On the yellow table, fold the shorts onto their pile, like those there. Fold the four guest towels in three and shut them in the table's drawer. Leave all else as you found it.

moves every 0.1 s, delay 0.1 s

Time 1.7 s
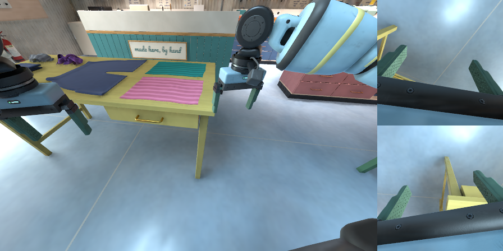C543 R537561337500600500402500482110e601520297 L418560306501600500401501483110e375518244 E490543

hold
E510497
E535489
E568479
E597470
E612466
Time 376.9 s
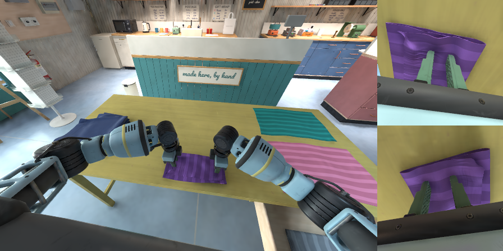C542 R534640327500600500485500401035e590592275 L481640334507600500515499599022e409579300 E509543

R481502493 L480503494
R482502492 L481503493
R483502491 L484503492
R485502491 L486503491
R487502490 L487503490
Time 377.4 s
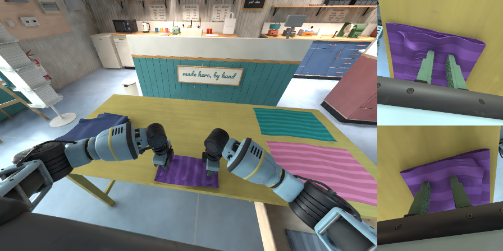C542 R525640323500600500486500401035e585594275 L473640329507600500514499599022e400578296 E509543

R490502489 L489503489
R492502487 L491503488
R493502485 L492503486
R494502483 L494502483
R496502481 L495502481
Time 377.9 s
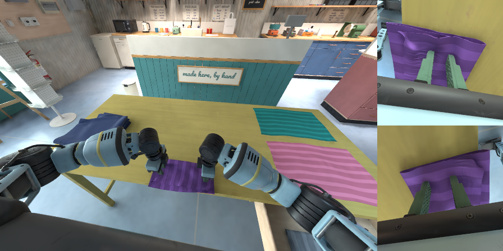C543 R521640315500600501486501401035e584596273 L468640322507600500514499599022e394578292 E509543

R497502482 L497502483
R499502485 L499502486
R500502491 L500502491
R500502496 L500502496
hold
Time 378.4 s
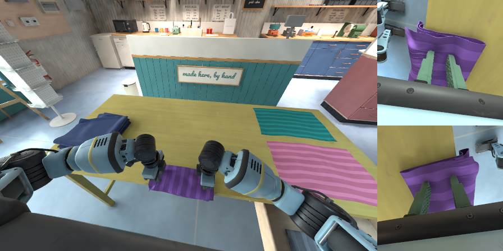C542 R520640309500600500486501401035e586598271 L467640316507600500514499599022e392578290 E509543

hold
hold
hold
hold
hold
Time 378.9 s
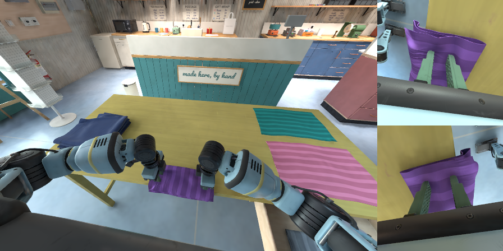C543 R520640309500600500486500401035e586598271 L467640316507600500514499599022e392578290 E509543

hold
hold
hold
hold
hold
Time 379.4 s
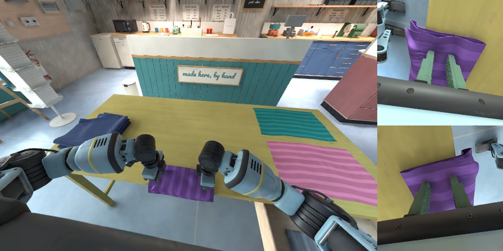C543 R520640309500600500486500401035e586598271 L467640316507600500514499599022e392578290 E509543

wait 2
R500499500 L500499500
R500495500e504493505 L500495500
R500490500e507486509 L500490501
R501487500e508483511 L500486501500500500513
R501486500e507482511 L500485501
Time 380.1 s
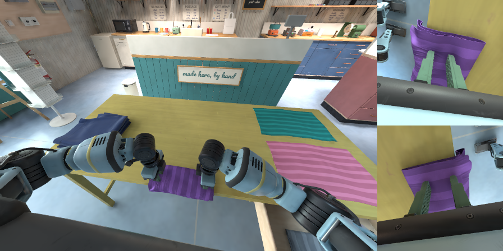C543 R520637309500600500486500401035e588593274 L467637316507600499514500599023e391577290 E509543

R500486500e506482510 L500486500
R500487500e503487507 L500488500
R500492500 L500492500
R500496500
hold
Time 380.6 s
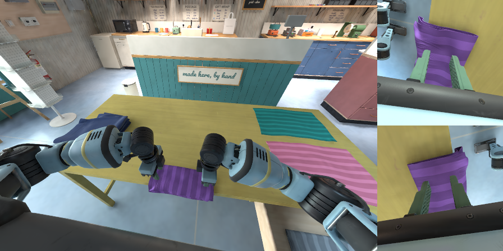C543 R520631309500600500486500401035e589588278 L467631316507600499514500599035e391574291 E509543

hold
L500500500
B499500500
B491502500
B478507500
B464511500
B453515500
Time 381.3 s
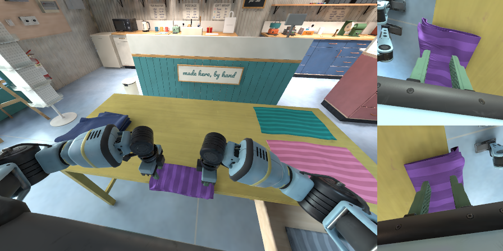C543 R520631308500600499486499401035e587588274 L467631315507600499514500599035e389574288 E508543

B448516500
B450516500
B457514500
B468510500
B483505500
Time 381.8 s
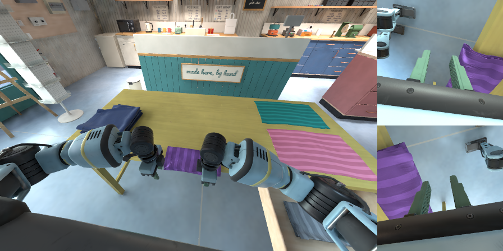C542 R521630309500600500486500401035e589588277 L468631316507600500514499599035e391575291 E509543

hold
hold
hold
hold
hold
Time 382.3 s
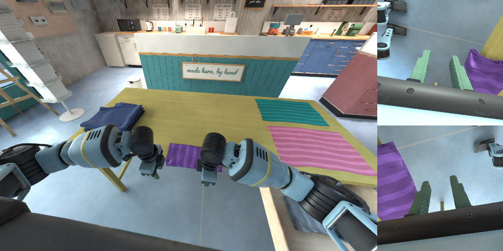C543 R520631309500600500486500401035e589588277 L467631316507600499514500599035e391574291 E508543

hold
hold
R501501500503500499525 L501501501503500500525
R502502500507500499500 L501502500507500499500
R503504499512500499500 L502504500512499499500
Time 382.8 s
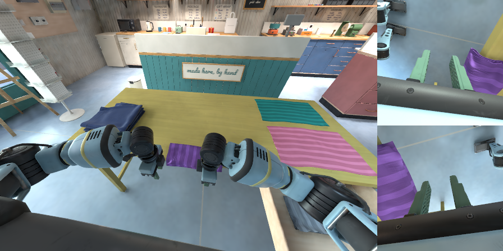C543 R521631309501600503486503401047e590588277 L468631316507600503515496599049e390575290 E509543

R504505499515500498500 L503505500515499499500
R505505500516500498500 L504505501516499499500
R505505501516500497500 L503504502516499498500
R504505501516500497500 L503504502516500498500
R504505501516500498500 L503505502516500499500
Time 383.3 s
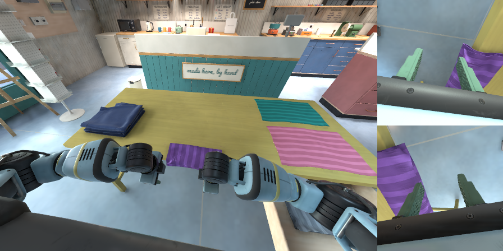C543 R523633309505595531486532406060e595590273 L469633317509595530513469594060e388579287 E509543

R505505501515500498500 L504505502516499499500
R505505502515500498500 L504504502516499499500
R505504502516500498500 L503504503516499499500
R505504502516500498530 L503504503516499498530
R504505503516500498500 L504504503516500498500
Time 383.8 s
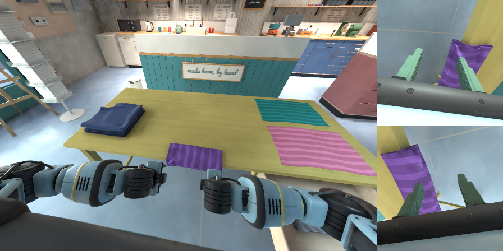C543 R526636310508581558488558420060e598593269 L471636318509581558511442580060e389585283 E509543

R504505504516500497500 L504504503516500499500e504511494
R505505504516500497500 L503504504517499498500e504511494
R505505503516501498500 L503504505517499497500
R505505503516501498500e500505496 L503505504516500498500
R505503504516500497500e499504498 L504504504516500498500
